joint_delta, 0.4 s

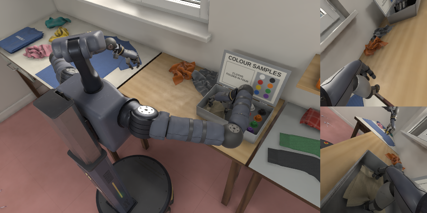R joints 64 60 -74 77 121 -71 -83, 524 -320 28, 1 8 -100, 5 100 8, 76, tips 15 1 125, 24 92 125, 7 92 125, -10 41 66, -21 39 59. L joints 58 72 -61 114 82 -54 -1, 499 272 102, 1 -1 -100, -76 65 -2, 9, tips 15 -30 124, 15 -64 125, 6 -44 74, -10 -40 66, -21 -39 59. Torso joints 601. Base. Camera -259 -649 1006, 47 47 -75, 61 -79 -11

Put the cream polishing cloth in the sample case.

R505505501500497492501501t500500500i500500500m500500500r500500500l500500500 L500500500500500500500499t500500500i500500500m500500500r500500500l501500499 B500500500
